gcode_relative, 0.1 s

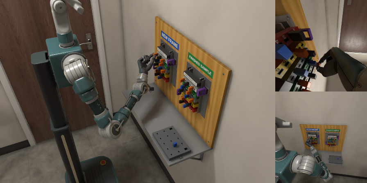R 536 25 1219, 70 8 71, -13 99 1, 0, tips 17 35 124, 17 55 126, 6 45 62, -10 43 56, -22 42 51. Base. Camera 10 -1183 1974, 26 74 -62, 94 -35 -3

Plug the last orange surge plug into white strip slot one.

G91 G1 X2.4 Y0.4 Z0.8
